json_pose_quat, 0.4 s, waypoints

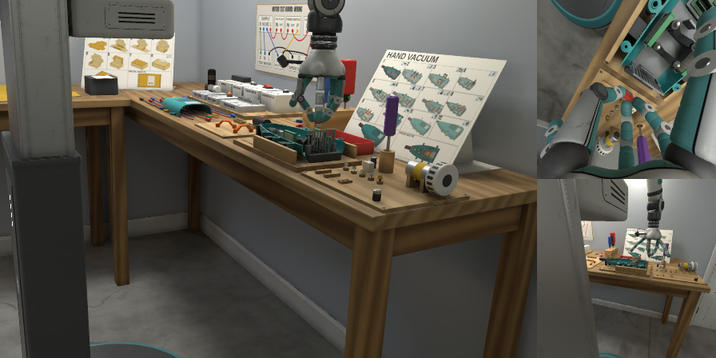R 489 -170 978, 0 -2 -100, 96 -29 1, 13, tips 0 -16 147, 112 -37 129, 9 14 147, -6 8 146, -111 -37 130. Base. Camera -221 -1229 1179, 46 84 -27, 88 -47 4
{"arm": {"position": [0.489, -0.170, 0.978], "rotation": [0.006, 0.803, 0.596, -0.004], "gripper": 0.013, "thumb": [0.000, -0.016, 0.147], "index": [0.112, -0.037, 0.129], "middle": [0.009, 0.014, 0.147], "ring": [-0.006, 0.008, 0.146], "little": [-0.111, -0.037, 0.130]}, "base": [0.000, 0.000, 0.000]}

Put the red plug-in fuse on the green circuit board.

{"arm": {"position": [0.505, -0.036, 0.979], "rotation": [0.003, 0.804, 0.594, -0.008], "gripper": 0.000, "thumb": [0.000, -0.010, 0.144], "middle": [0.006, 0.005, 0.143], "little": [-0.111, -0.036, 0.130]}}
